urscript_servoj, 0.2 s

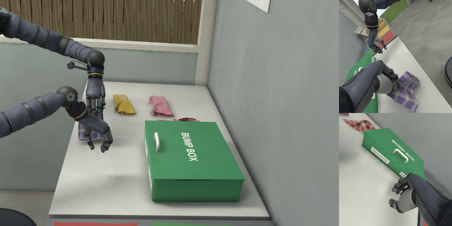R joints 37 43 -42 104 36 -71 33, 573 -219 118, 0 0 -100, 99 17 0, 21, tips 15 29 124, 21 65 125, 4 65 125, -13 66 122, -27 67 109. L joints 61 32 -69 95 82 -63 -28, 508 28 141, 0 0 -100, -13 99 0, 0, tips 15 -38 126, 20 -53 126, 4 -53 126, -13 -47 122, -27 -49 109. Torso joints 747. Base. Camera 773 -1542 832, 3 92 -39, 100 0 8
servoj([0.6465, 0.7486, -0.7393, 1.8158, 0.6351, -1.2402, 0.5702]) # right
rq_move(200) # right
set_thumb([0.015, 0.029, 0.124]) # right
set_index([0.021, 0.065, 0.125]) # right
set_middle([0.004, 0.065, 0.125]) # right
set_ring([-0.013, 0.066, 0.122]) # right
set_little([-0.027, 0.067, 0.109]) # right
servoj([1.0621, 0.5578, -1.2111, 1.6598, 1.4395, -1.0919, -0.4938]) # left
rq_move(255) # left
set_thumb([0.015, -0.038, 0.126]) # left
set_index([0.020, -0.053, 0.126]) # left
set_middle([0.004, -0.053, 0.126]) # left
set_ring([-0.013, -0.047, 0.122]) # left
set_little([-0.027, -0.049, 0.109]) # left
set_torso([0.747])
set_base([0.000, 0.000, 0.0000])

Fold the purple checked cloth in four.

set_index([0.021, 0.064, 0.125]) # right
servoj([1.0607, 0.5659, -1.2089, 1.6656, 1.4425, -1.0929, -0.4964]) # left
set_thumb([0.017, -0.061, 0.117]) # left
set_index([0.020, -0.042, 0.122]) # left
set_middle([0.005, -0.045, 0.123]) # left
set_ring([-0.013, -0.048, 0.122]) # left
set_base([0.000, 0.000, 0.0001])
